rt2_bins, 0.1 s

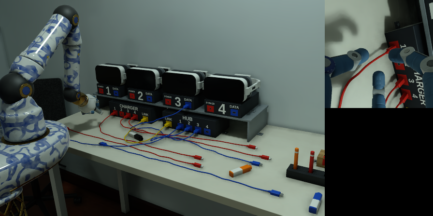R 546 167 78, 76 29 -58, 58 -70 42, 30, tips 0 -24 147, 20 12 147, -20 11 146. Base. Camera -526 -1036 612, 76 56 -33, 58 -81 -6

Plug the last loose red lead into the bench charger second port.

0 123 129 128 128 128 142 200 128 128 128 128 128 128 128 128 128 128 128 128
